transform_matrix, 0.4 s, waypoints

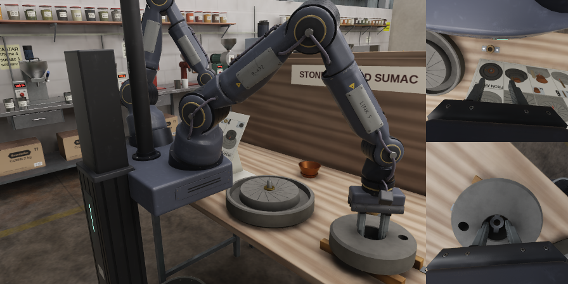R 274 -575 65, 0 0 -100, -65 76 0, 37. L 271 58 191, 0 0 -100, 0 100 0, 52. Base. Camera -425 -869 521, 58 76 -29, 79 -62 -4
right matrix: -0.764 -0.645 0.002 0.274 -0.645 0.764 0.001 -0.575 -0.003 0.000 -1.000 0.065; gripper: 0.037
left matrix: -1.000 0.001 0.002 0.271 0.001 1.000 0.002 0.058 -0.002 0.002 -1.000 0.191; gripper: 0.052
base: 0.000 0.000 0.000

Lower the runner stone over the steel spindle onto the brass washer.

right matrix: -0.764 -0.645 0.002 0.273 -0.645 0.764 0.001 -0.575 -0.003 -0.001 -1.000 0.082; gripper: 0.046
